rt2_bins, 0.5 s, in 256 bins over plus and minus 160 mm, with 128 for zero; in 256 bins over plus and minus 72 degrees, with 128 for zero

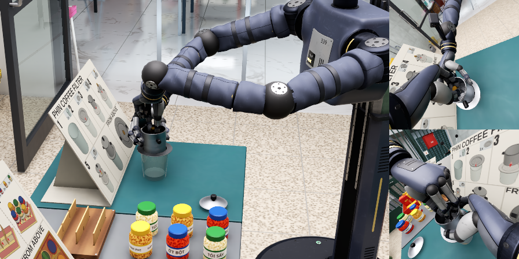R 641 34 118, -9 87 -48, 99 10 0, 59, tips 16 9 124, 23 84 125, 6 83 125, -10 43 56, -22 42 51. L 640 40 152, 0 3 -100, 5 100 3, 4, tips 21 -38 123, 24 -55 125, 6 -57 124, -10 -41 57, -22 -41 52. Base. Camera 1066 1636 929, -29 -86 -43, -95 31 2

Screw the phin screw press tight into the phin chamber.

0 128 128 128 128 128 128 136 126 127 129 128 128 128 128 128 128 128 128 128 128 128 128 128 128 129 128 128 121 217 133 141 131 129 117 130 127 120 131 128 129 129 128 129 129 128 128 128
